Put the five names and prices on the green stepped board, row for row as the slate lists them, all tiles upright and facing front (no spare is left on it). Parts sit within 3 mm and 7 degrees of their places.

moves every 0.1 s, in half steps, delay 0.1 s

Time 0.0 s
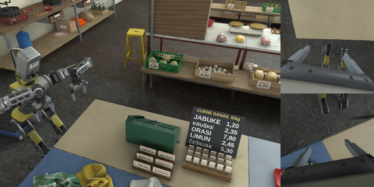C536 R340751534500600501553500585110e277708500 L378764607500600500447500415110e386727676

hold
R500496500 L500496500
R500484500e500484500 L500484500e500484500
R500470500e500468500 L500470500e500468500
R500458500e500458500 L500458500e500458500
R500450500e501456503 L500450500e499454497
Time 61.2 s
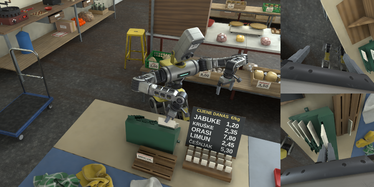C536 R542743513468594512465500406005e497692542 L653735581500600500410500456110e696698636

hold
R500502500
R500514500
R500524500
R500526500
R502520501
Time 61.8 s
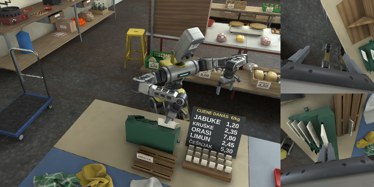C536 R542746512468594513464500407005e497694542 L653735581500600500410500456110e696698636

R502518501
R500518500
R500516500499500497500
R500510500
hold
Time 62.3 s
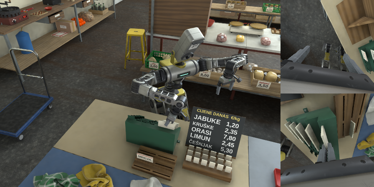C536 R542751513468594512464500407005e497695541 L653735581500600500410500456110e696698636

hold
R500502500500500500519
hold
hold
hold
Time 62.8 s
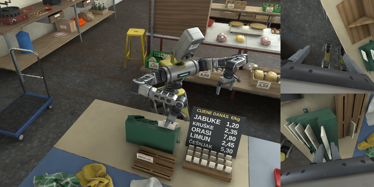C536 R542751513468594512464500407024e497695541 L653735581500600500410500456110e696698636

R500498500
R500490500
R500474500
R502446501
R504422505499500497500e503460515
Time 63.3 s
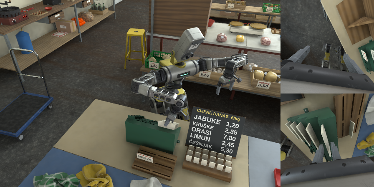C536 R542747513468594512464500407024e497694541 L653735581500600500410500456110e696698636

R513424523496500486500e488454526
R525440543491500475500e468472530
R535470557487500466500
R538490564486500463500
R530500550491500470500
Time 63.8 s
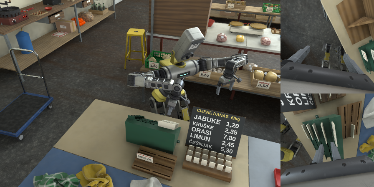C536 R548732523488599504465499406024e491688548 L653735581500600500410500456110e696698636

R519500528494500481500
R509502509
hold
R500500500
hold
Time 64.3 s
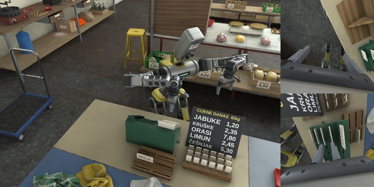C536 R552732528500600500465500406024e484690551 L653735581500600500410500456110e696698636

hold
hold
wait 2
B500500495
B500500487
B500500478
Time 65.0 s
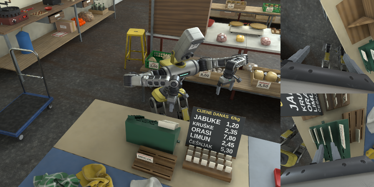C536 R550732528500600500463500407024e483690552 L652735580500600500410500457110e696698634

B500500469
R497500501 L498500499 B501500460
B501500452
B501500445
B501500438
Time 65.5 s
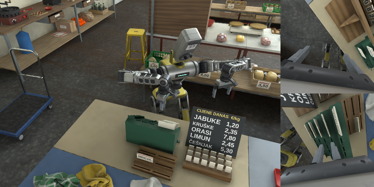C536 R532732533500600500449500414024e470690567 L641735567500600500404500472110e693698614

B501500432
B501500428
R499500502500502500500 L498500499 B501500424
R499500502 B501500421
B501500420
